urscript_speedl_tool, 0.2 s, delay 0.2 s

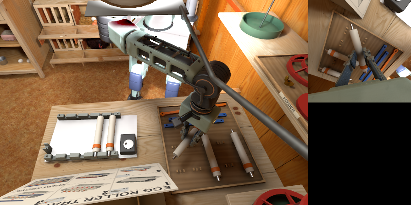R 143 569 300, 1 100 0, -77 1 64, 24. Base. Camera 662, 3 78 62, 100 -4 0

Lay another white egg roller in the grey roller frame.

speedl(in_tool([0.121, 0.111, -0.002, 0.00, -0.03, 1.06]), a=5)
rq_move(219)
set_base([0.000, 0.000, 0.00])
